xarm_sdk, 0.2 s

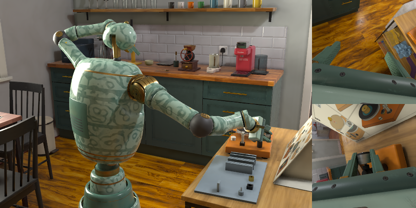R 582 -540 102, 82 -14 -56, -57 -31 -76, 29. L 411 320 442, 66 -16 -73, -24 -97 0, 110. Base. Camera -807 -1450 724, 59 76 -28, 79 -62 -1
right.set_servo_cartesian([582.1, -540.2, 102.1, -126.6, -19.4, -85.6])
right.set_gripper_position(223)
left.set_servo_cartesian([410.5, 320.0, 441.9, -179.6, -42.8, -14.0])
left.set_gripper_position(850)
base.move(0.0, 0.0, 0.0)

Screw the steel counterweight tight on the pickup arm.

right.set_servo_cartesian([581.8, -540.2, 100.8, -141.7, -25.4, -79.3])
right.set_gripper_position(199)
left.set_servo_cartesian([410.7, 320.1, 441.8, -179.6, -42.8, -14.0])
base.move(-0.1, 0.0, 0.0)
